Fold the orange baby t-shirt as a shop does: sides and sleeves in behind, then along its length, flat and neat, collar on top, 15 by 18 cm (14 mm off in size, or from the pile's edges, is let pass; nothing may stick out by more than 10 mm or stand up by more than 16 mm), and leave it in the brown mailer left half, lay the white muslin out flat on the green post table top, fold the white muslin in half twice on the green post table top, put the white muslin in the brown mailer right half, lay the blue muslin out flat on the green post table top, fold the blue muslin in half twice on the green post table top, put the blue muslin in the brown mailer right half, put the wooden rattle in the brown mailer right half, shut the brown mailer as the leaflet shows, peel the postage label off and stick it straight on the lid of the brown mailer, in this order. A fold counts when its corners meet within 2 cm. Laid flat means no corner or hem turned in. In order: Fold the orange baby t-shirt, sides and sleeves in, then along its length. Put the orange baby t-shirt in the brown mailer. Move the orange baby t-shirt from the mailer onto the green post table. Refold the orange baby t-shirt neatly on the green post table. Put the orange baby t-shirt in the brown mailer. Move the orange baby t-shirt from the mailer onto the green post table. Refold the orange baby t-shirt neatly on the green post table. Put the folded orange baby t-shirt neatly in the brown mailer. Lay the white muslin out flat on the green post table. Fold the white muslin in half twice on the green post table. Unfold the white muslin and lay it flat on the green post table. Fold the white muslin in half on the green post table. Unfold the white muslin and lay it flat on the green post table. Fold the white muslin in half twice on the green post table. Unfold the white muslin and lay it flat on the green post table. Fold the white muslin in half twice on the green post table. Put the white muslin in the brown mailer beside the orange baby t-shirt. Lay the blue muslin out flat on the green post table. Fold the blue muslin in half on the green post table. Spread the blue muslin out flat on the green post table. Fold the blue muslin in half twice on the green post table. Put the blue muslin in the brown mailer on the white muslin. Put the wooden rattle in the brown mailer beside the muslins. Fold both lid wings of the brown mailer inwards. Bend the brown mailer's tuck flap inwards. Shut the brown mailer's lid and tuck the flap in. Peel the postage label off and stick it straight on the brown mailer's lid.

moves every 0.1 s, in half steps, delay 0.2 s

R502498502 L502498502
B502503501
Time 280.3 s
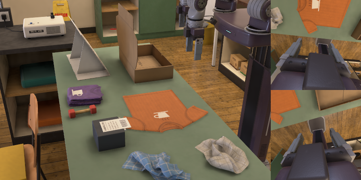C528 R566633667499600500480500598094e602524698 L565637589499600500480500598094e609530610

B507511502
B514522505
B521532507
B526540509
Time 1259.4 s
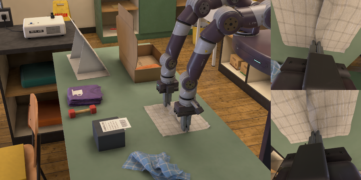C528 R539706597499600500404499472002e572589612 L554706546500600500596501526002e587587548

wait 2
R502492502 L500490500
R504482501 L498480500
R504470501500502500500 L498470500
R502460502 L500464500500502500500
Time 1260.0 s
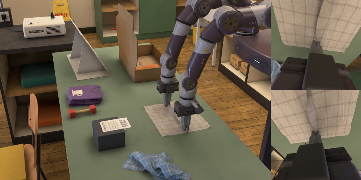C528 R539705597499600500404499472002e572587613 L554704546499600500596501526002e588585548

R502454502500502500500 L500456500
R502452502 L498452500500502498500
R500450500 L496450501
R498448500 L494450499
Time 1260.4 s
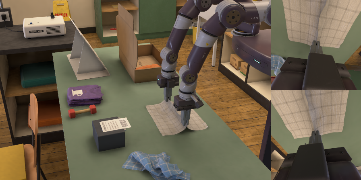C528 R540696597499600500404499473002e575579614 L553696546499600500597501525002e590578548

R496448499 L493450497
R491452498 L491450498
R487458496 L489456498
R483462495 L485464497
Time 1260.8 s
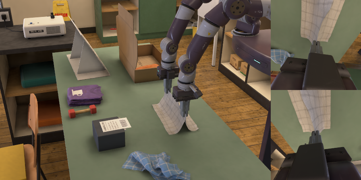C528 R539685597499600500404499473002e577571615 L552685545500600500597500525002e593570548

R474468493 L472468493
R466472490 L464472491
R463478489 L463478489
R463480489 L466482490
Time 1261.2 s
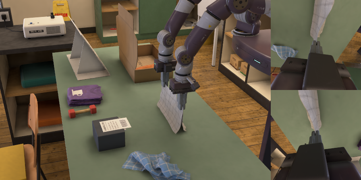C528 R534677596500600500404500473002e577569615 L547677544500600500597500525002e593568547

R472484493 L472484493
R481488495 L481488495
R491492498 L491492498500500502500
hold
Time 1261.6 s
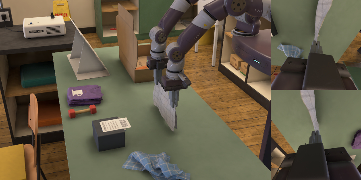C528 R526674594500600500404500473002e574571615 L539673542500600500597500525002e591570546

R502498500 L502498502
hold
hold
hold
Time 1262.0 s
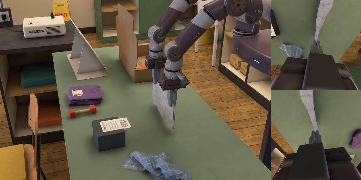C528 R525673593499600500404499473002e574571615 L538672542500600500597501525002e591570546

hold
hold
hold
hold
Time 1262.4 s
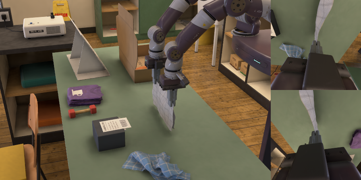C528 R525673593499600500404499473002e574571615 L538673542500600500597500525002e591570546

hold
hold
hold
hold
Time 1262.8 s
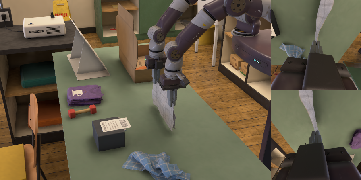C528 R525673593499600500404499473002e574571615 L538673542500600500597500525002e591570546

R513498504 L513498504
R524498508 L523500506
R534498510 L534498508
R541500511 L543498510
